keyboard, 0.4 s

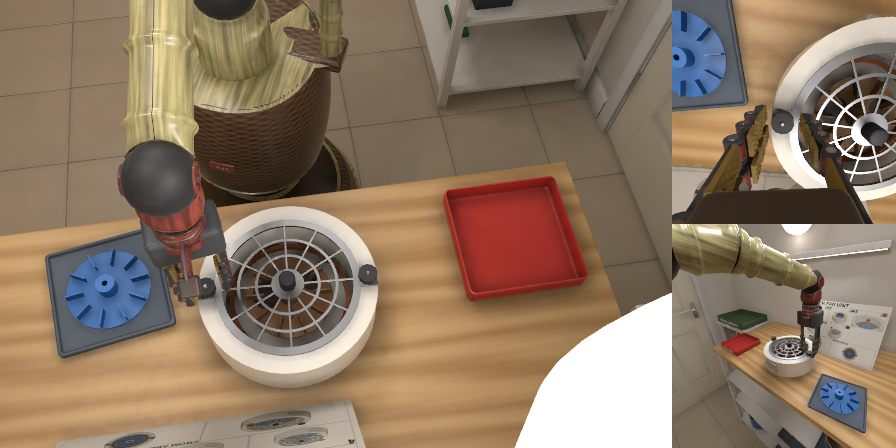R -188 905 386, 0 100 0, 96 0 27, 40. Camera 1025, 0 88 47, 100 0 0

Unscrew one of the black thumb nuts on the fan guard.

> f5 x21
